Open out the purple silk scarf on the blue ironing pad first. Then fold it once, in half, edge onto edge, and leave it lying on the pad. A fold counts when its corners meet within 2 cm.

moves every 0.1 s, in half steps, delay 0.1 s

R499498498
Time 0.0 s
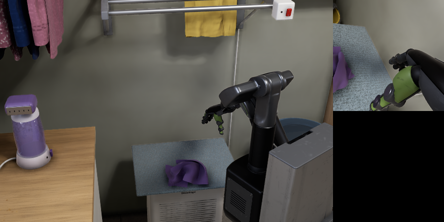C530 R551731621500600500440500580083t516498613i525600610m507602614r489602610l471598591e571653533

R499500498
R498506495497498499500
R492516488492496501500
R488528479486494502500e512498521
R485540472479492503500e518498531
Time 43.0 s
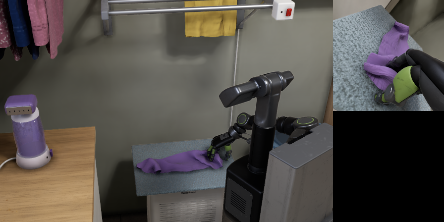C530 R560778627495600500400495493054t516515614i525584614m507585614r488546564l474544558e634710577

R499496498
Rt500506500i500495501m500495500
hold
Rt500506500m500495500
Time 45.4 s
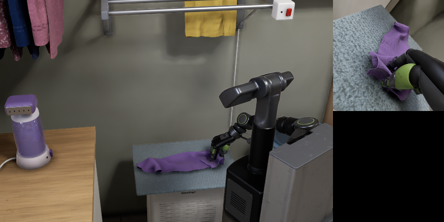C530 R560777627495600500400495493013t516543613i525582614m507564616r488546564l474544558e634710577

Rt505531484i499485500m498482492r500500497l501500498
Rt508540474i499480498m498478488
Rt508537474i499483497m499474487l501500498
Rt508534475r500500498l500500498
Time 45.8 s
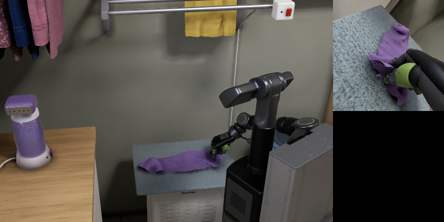C530 R560777627495600500400495493001t516551611i525573614m504563615r488546561l475544556e634710577

Rr500500498l500500498
R501492497r500500498l500500498
R504478498r500500498l500500498
R517464499r500500498
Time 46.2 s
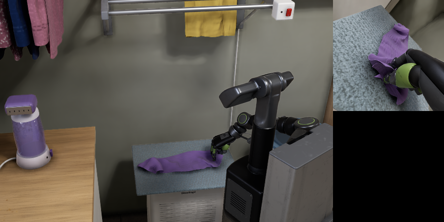C530 R560776627495600500400495493000t517551611i525572614m506564616r488546559l475544553e635710577

R537454499r500500498
R557462496501502502500r500500498l500501499
R574480498500504500500
R582494498r500501498
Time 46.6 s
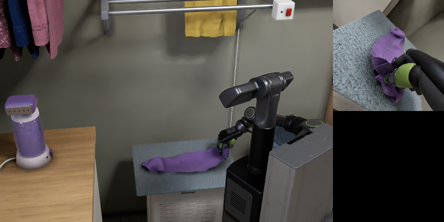C530 R569769627495600500400495494000t517551611i525572614m506564616r488546557l474544552e640710573

R583498500498502501500l500501499
R576500499500502500500e526502471
R565500499500504500500e523498474
R545500497r500501500e514498483
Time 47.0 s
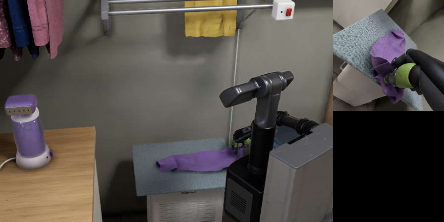C530 R585769627494600500400494496000t517551611i525572614m506564616r488547555l474545551e647711566

R522500499e507500492
Re501500502
hold
hold
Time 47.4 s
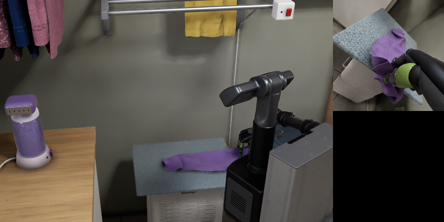C530 R590769627494600500400494497000t517551611i525572614m506564616r488548555l474546551e649711563

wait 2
R499510498499500498500
R498522496
R500528496
R501524497
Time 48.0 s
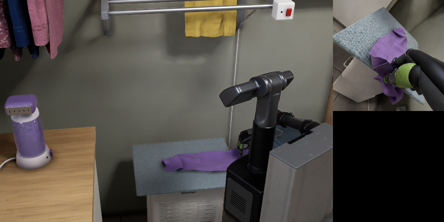C530 R590770627495600500400495497000t517551611i525572614m506563616r488548555l474546551e648711564

R499514498
hold
hold
hold
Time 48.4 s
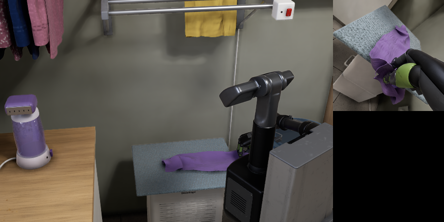C530 R590775627495600499400495497000t517551611i525572614m506563616r488548555l474546551e648711564

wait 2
R499496498t507534477m498474487
R499494498t504521488i499492499m499484493r500500501l500499501
R500492500t500495499i500504500m500505498r500499503l501498503
R500494500t499468503i501512500m501516499r500498507l500499506
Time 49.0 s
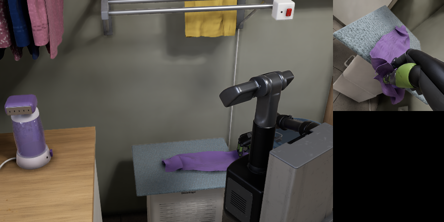C530 R590774627495600500400495497001t517550611i525572614m506563616r488548556l474545551e648711564

R500494500t500468503i501513500m501520499r500499504l500499504
R499492498t500469501m501518499
R497490499t500485499m500509499r500500503l500500502
R497486499t500494500i500501500m500503500
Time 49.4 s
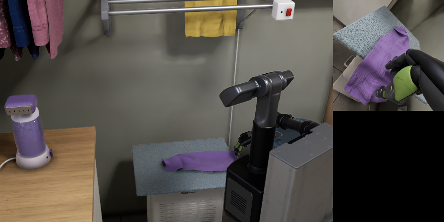C530 R590773627495600499400495497045t517521614i526584614m507582615r488547561l474544556e648711564

R499472498t500499500
R499456498l500500501
R499440498
R497434499
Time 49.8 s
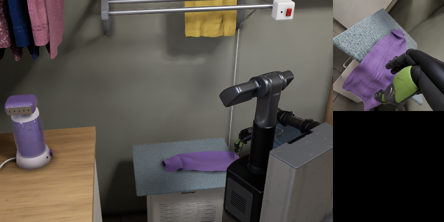C530 R590767627495600500400495497053t516516613i526585613m507585614r488546564l474544558e649711563

R492440497500502500500
R487450495500508500500
R485462491500520500500
R485472491500530500500
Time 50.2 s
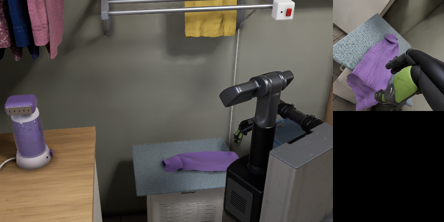C530 R588755626495600500400495500053t516516613i526585613m507585614r488546564l474544558e650710562

R482476490501536502500
R479478492501538502500
R478480490501538502500
R477482488501536502500
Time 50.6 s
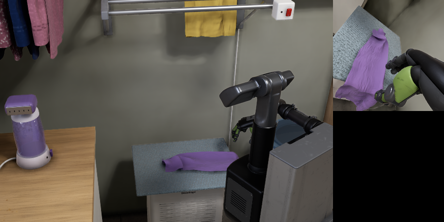C530 R585751624495600502403494525053t516516613i526585613m507585614r488546564l474544558e653711557

R477484488501536502500
R478484490500534500500e509494485
R481486491500528500500e505490491
R486490493501520502500
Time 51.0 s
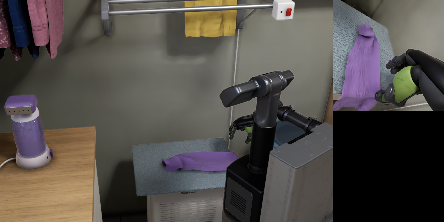C530 R580747623495600504412494548053t516516613i526585613m507585614r488546564l474544558e655711553

R492494497
R497498499500504500500
hold
hold
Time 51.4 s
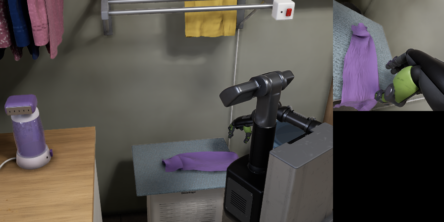C530 R579747622494600504416493554053t516516613i526585613m507585614r488546564l474544558e656710552

hold
hold
hold
hold
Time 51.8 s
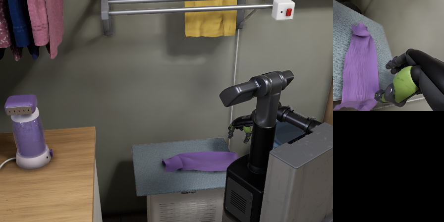C530 R579747622494600504416493554053t516516613i526585613m507585614r488546564l474544558e656710552

hold
R485504505497508499500t500506500i500494500m500494500
R467512510497518497500t500511500i500489501m500489500
R453520517495528498500t500505499i500499500m500498499
R445522520495532498500t501517496i499494500m500493498r500500498l500500498
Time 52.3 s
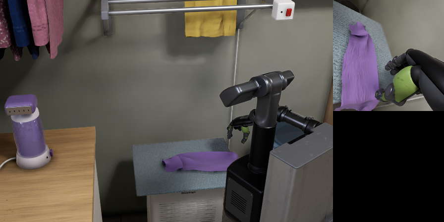C530 R577747623495600503418494557046t516518613i526581614m507582615r488546564l474544558e655710554

R440524523494534496500t500502500i500499500m500496500r499500500l500501500
R440524523496536495500t500500501l500500501
R440524523496536495500t499497502i500499500r500500501l500500501
R441524524497536497500
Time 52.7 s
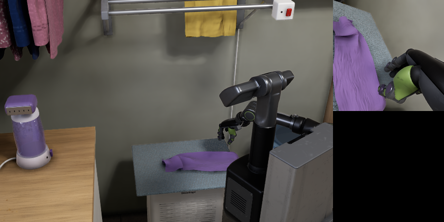C530 R567752627498600499432499574030t517529612i525576614m507574614r488546563l474544557e648709565

R440526523494536496500
R440526523494538496500i500499500
R440524523494538496500i500499500
R443524524497536497500i500499500
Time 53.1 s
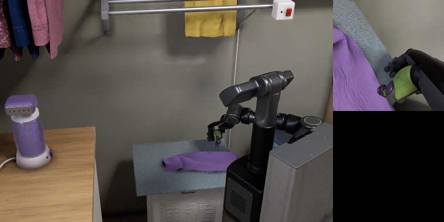C530 R553758632500600495456505590031t516527613i525575614m507574614r488546564l474544558e635708576

R445530520497534497500t501510497i500499500m500495499r500500499l500500499
R455538516497530497500t501500500m500499500r500499500l499500500
R470554511497518499500t500498500m500501500r500500501l500500501e453520517
R485564505500508500500r500500501l500500501e473528508
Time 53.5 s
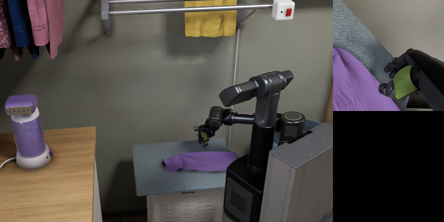C530 R543764636501600492477508597025t516531612i525574614m507571614r488546563l474544558e620708584

R496558502
R499542498
R501524497
hold
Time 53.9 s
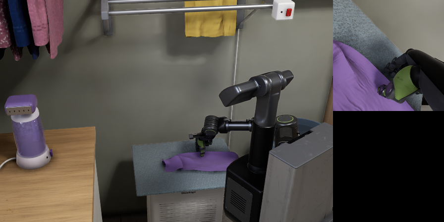C530 R541775638501600491483509598030t516527613i525574614m507573614r488546564l474544559e616713585

hold
hold
hold
hold
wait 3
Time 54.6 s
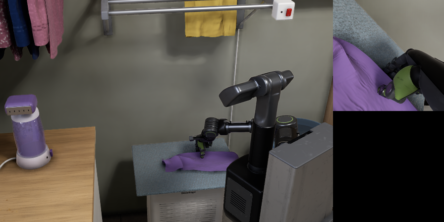C530 R541778637501600491482509598030t516527613i525574614m507573614r488546564l474544559e617713585

Rt500504500i500498500m500495500
hold
Rt500504500m500495500
Rt500504500i500497500m500495500
Ri500497500m500495500
